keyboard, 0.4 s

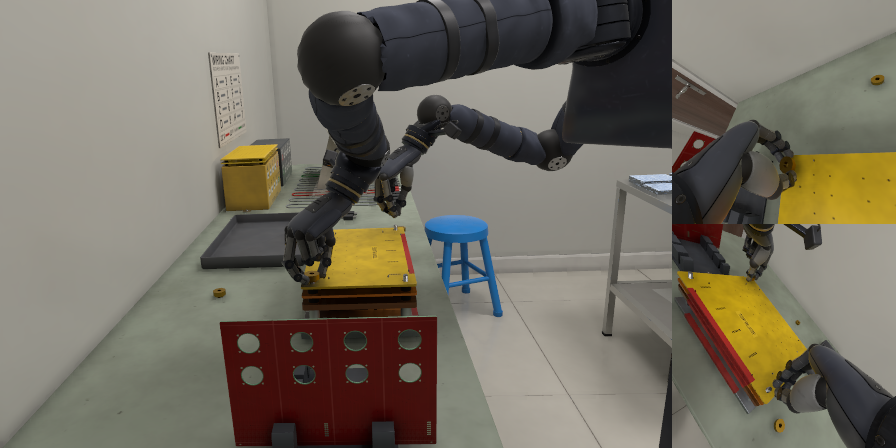R 109 312 1113, 0 100 0, -94 0 -35, 0, tips 15 42 124, 24 51 125, 6 51 125, -10 41 61, -21 40 55. L -58 335 837, 0 100 -1, 89 0 45, 17, tips 15 -30 124, 25 -61 125, 6 -63 125, -10 -43 56, -22 -42 51. Base. Camera 448, -1 29 96, 100 5 0

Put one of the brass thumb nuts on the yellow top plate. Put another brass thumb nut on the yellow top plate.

R> d11 f13 w74 e5 z36 thumb 0 -18 0 index 1 17 0 middle 0 17 0 ring 0 0 2 little -1 1 3 L> r16 w1 z7 thumb -1 8 1 index 1 -6 1 middle 0 -6 1
